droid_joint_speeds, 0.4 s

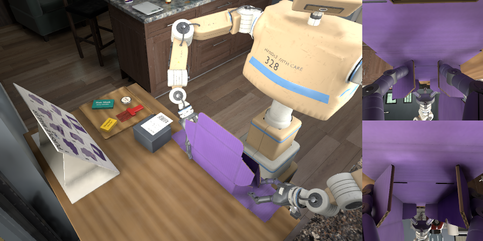R joints 88 27 -120 81 -20 27 -25, 444 -68 18, -2 71 -70, -100 -1 2, 126, tips 0 -78 144, 0 73 146. L joints 84 47 -112 83 -29 36 -41, 434 195 25, 2 -75 -66, 100 3 -1, 48, tips 0 35 146, 0 -30 146. Torso joints 551. Base. Camera 944 376 830, -46 -54 -71, -77 64 1

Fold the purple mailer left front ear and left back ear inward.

[0.00, 0.00, 0.00, 0.00, 0.00, 0.00, 0.00, 0.05, 0.000, 0.000, 0.000, 0.000, 0.000, 0.000, 0.02, -0.01, 0.00, 0.02, -0.02, -0.03, 0.01, 0.66, 0.000, -0.006, 0.002, 0.000, 0.000, 0.000, 0.000, 0.000, 0.000, 0.000]
